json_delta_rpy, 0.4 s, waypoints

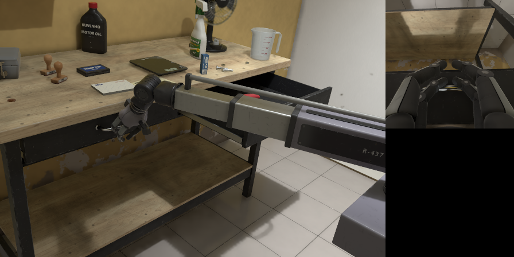R 905 280 34, 53 0 -85, 0 100 0, 7, tips 18 -12 146, 18 12 147, -18 12 146, -18 -12 146. Camera -59 961 645, 61 -66 -44, -70 -71 9

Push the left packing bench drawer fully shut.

{"arm": {"position": {"x": 6.2, "y": 0.2, "z": 0.0}, "rotation": {"roll": 0.0, "pitch": -0.1, "yaw": 0.0}, "thumb": {"thumb_x": 0.0, "thumb_y": 0.1, "thumb_z": 0.0}, "index": {"index_x": 0.0, "index_y": 0.7, "index_z": -0.4}, "middle": {"middle_x": 0.0, "middle_y": -0.3, "middle_z": 0.2}, "ring": {"ring_x": 0.0, "ring_y": -0.1, "ring_z": 0.4}}}
